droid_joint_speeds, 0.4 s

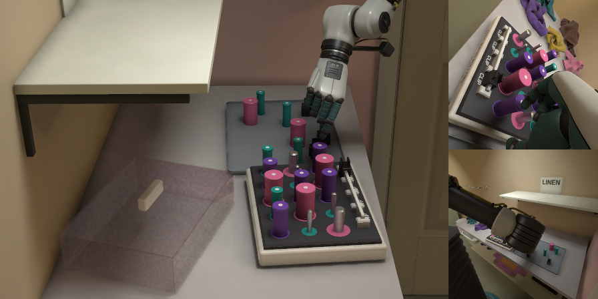R joints -29 63 116 65 -35 -37, 354 -374 125, 20 -11 -97, 64 76 4, 27, tips 14 18 124, 15 76 125, 7 44 73, -10 40 61, -21 40 56. Torso joints 435. Base. Camera 1256 706 826, -46 -75 -47, -85 53 -3

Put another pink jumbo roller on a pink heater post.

[-0.01, -0.03, -0.45, 0.19, 0.26, 0.10, 0.71, 0.000, 0.000, 0.000, 0.000, 0.000, 0.000, 0.000, 0.000, 0.000, 0.000, 0.001, 0.004, -0.001, 0.000, 0.004, 0.000, 0.000, 0.000, 0.000]
